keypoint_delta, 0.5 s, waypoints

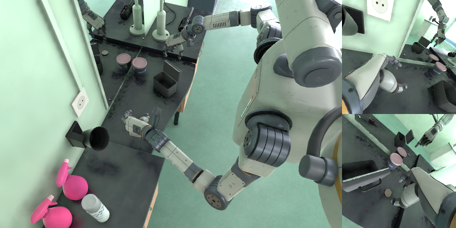R 54 854 911, 1 100 0, -98 1 19, 36, tips 15 12 124, 15 82 125, 6 44 74, -10 40 66, -21 39 60. L -94 850 546, 5 58 81, 100 0 -7, 55, tips 15 -12 124, 24 -82 125, 7 -82 125, -10 -40 66, -22 -39 60. Camera 973, 4 84 55, 100 -5 0

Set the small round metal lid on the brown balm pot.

R497567504505500500496500501t500500500i499500500m500500500r500500500l500500500 L499569505t500500500i500500500m500500500r500500500l500500500
